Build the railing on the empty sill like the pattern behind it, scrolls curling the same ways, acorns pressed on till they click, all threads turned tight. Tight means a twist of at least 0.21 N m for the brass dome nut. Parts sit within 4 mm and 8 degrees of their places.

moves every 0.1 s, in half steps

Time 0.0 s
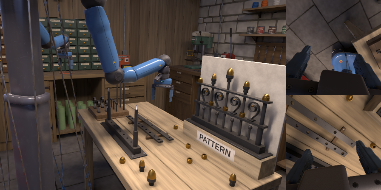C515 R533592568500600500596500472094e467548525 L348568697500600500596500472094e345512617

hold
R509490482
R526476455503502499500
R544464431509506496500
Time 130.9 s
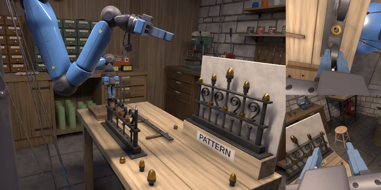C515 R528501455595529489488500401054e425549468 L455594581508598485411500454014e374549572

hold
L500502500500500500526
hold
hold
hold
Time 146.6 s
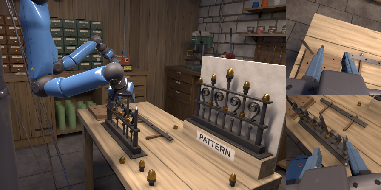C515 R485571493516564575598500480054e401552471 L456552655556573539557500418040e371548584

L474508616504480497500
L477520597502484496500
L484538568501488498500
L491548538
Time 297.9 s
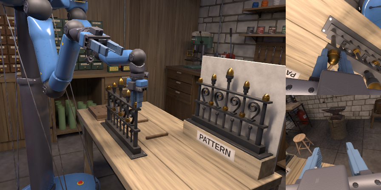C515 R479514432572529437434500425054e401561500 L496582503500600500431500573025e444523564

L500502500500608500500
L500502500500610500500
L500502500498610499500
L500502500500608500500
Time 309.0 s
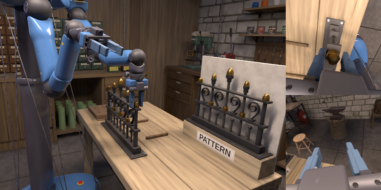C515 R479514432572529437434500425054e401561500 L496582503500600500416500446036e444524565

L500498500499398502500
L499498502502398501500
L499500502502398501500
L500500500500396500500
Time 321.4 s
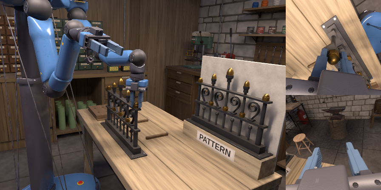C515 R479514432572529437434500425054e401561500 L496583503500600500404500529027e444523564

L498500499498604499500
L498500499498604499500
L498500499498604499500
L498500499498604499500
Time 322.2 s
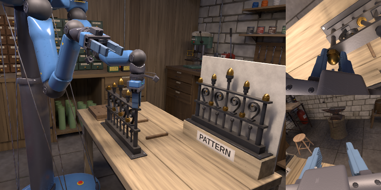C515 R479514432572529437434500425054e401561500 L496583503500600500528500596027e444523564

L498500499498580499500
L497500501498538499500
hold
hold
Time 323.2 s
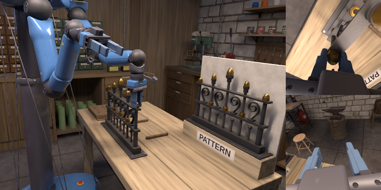C515 R479514432572529437434500425054e401561500 L496583503500600500560500580027e444524565

L499500502500486500500
L500498500500452500500
L500498500499416502500
L500500500499400502500
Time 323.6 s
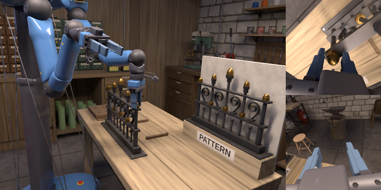C515 R479514432572529437434500425054e401561500 L496583503500600499529501596037e444524565

L500500500500398500500
L500498500500398500500
L500498500500398500500
L500500500502398501500
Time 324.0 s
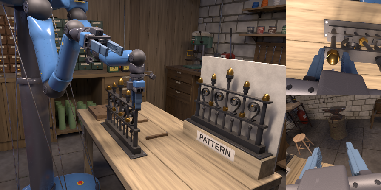C515 R479514432572529437434500425054e401561500 L496583503500600499454501589037e444524565

L500500500502398501500
L500500500500396500500
L500498500500396500500
L500498500500398500500
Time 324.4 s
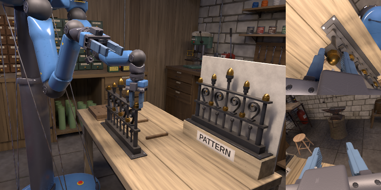C515 R479514432572529437434500425054e401561500 L496583503500600500405500531037e444524564

L500498500500398500500
L499500502500398500500
L499500502500398500500
L500500500500398500500
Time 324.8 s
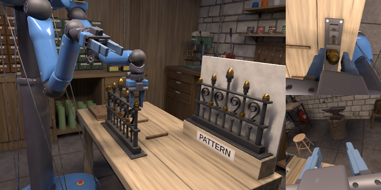C515 R479514432572529437434500425054e401561500 L496583503500600500411500455037e444524564

L500500500499398502500
L500498500499398502500
L500498500500398500500
L498500499500398500500
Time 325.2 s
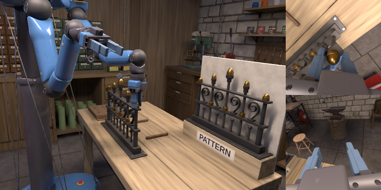C515 R479514432572529437434500425054e401561500 L496583503500600500468500405037e444524564

L497500501500404500500
L499500502500440500500
L500500500
hold
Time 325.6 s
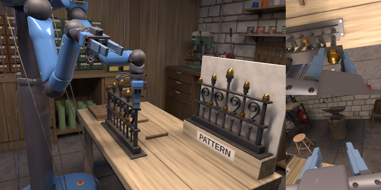C515 R479514432572529437434500425054e401561500 L496583503500600500513500401037e444524565

L500498500500500500500
hold
L500498500500500500463
hold
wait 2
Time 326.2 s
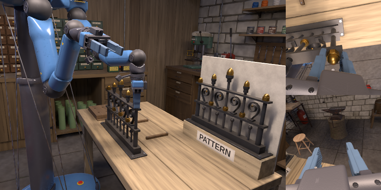C515 R479514432572529437434500425054e401561500 L496583503500600500513500401031e444524564

hold
hold
L500500500500508500500
L500500500500542500500
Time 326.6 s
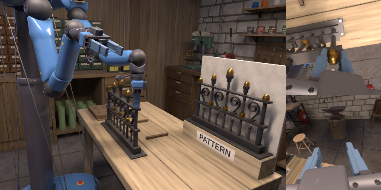C515 R479514432572529437434500425054e401561500 L496583503500600500507500400027e444524564

L500500500500580500500
L500500500500598500500
L500500500498602499500
L500500500498602499500
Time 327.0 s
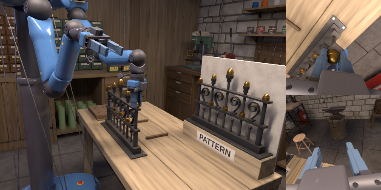C515 R479514432572529437434500425054e401561500 L496583503500600500438500421027e444524564

L500500500500602500500
L500500500500600500500
L500500500500600500500
L500500500498602499500
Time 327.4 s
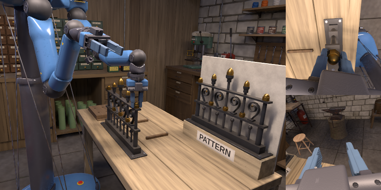C515 R479514432572529437434500425054e401561500 L496583503500600500401500486027e444523564

L500500500498602499500
L500500500500602500500
L498500499500602500500
L498500499498602499500
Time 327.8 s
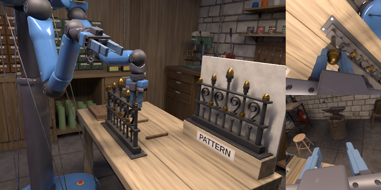C515 R479514432572529437434500425054e401561500 L496583503499600500419500559027e445523564

L498500499498602499500
L500500500498602499500
L500500500498594499500
L500500500498558499500
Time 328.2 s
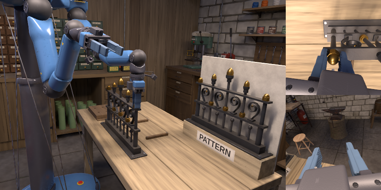C515 R479514432572529437434500425054e401561500 L496583503499600500477500597027e445523564

L498500499498520499500
hold
hold
L498500499498506499500
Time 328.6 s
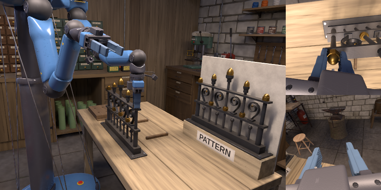C515 R479514432572529437434500425054e401561500 L496583503500600500481500598027e444523564

L498500499498512499500
L500500500498510499500
hold
hold
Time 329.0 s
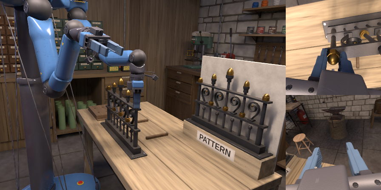C515 R479514432572529437434500425054e401561500 L496583503500600500487500599027e444523564

L498500499498506499500
L498500499498512499500
L498500499500510500500
hold
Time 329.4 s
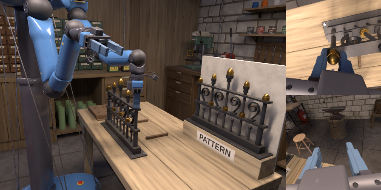C515 R479514432572529437434500425054e401561500 L496583503500600500492500600027e444523564

hold
hold
L499500502500508500500
L499500502500514500500
L497500501500510500500
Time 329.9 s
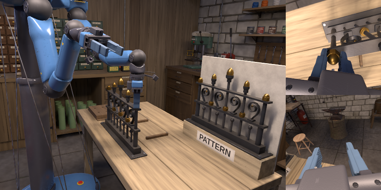C515 R479514432572529437434500425054e401561500 L496583503500600500497500600027e444524564

hold
hold
L498500499500510500500
L498500499500516500500
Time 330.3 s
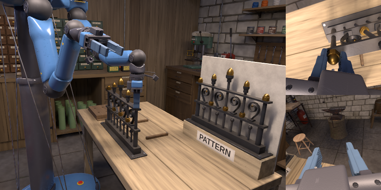C515 R479514432572529437434500425054e401561500 L496583503500600500500500600027e444524564

hold
hold
L499500502500504500540
L499500502500504500540
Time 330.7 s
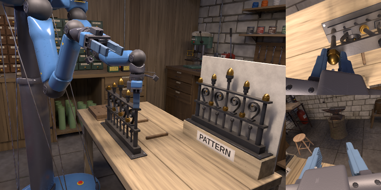C515 R479514432572529437434500425054e401561500 L496583503500600500503500600027e444524564

L497500501500504500540
L498500499500504500540
L498500499500502500540
L500498500500502500531
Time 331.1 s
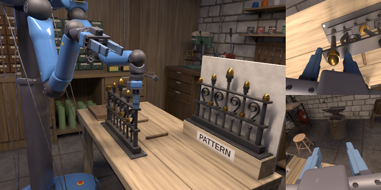C515 R479514432572529437434500425054e401561500 L496583503500600500504500600047e444524564

hold
hold
hold
hold
L500494500
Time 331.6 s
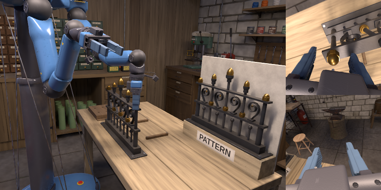C515 R479514432572529437434500425054e401561500 L496583503500600500505500600070e444524564

L499474502
L503452504
L517454516499494502500
L535464532500488504500
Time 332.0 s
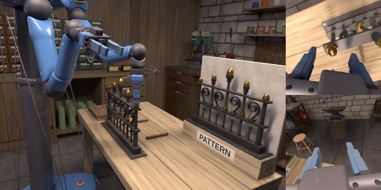C515 R479514432572529437434500425054e401561500 L497575505500600500503500600070e445523565

L554472556499474511500
L569474574496458516500
L575478584491448520500
L573480584489444521500
